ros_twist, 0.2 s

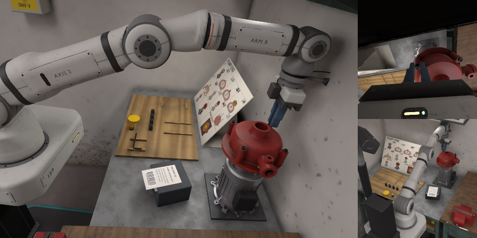R 789 107 293, 0 0 -100, -1 -100 0, 14. Base. Camera 507 -429 637, 1 82 -58, 99 7 11

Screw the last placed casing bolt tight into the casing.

twist: {linear: {x: 0.000, y: 0.000, z: 0.000}, angular: {x: 0.00, y: 0.00, z: 0.15}}
gripper: {position: 0.023}
cmd_vel: {linear: {x: 0.000, y: 0.000}, angular: {z: 0.00}}
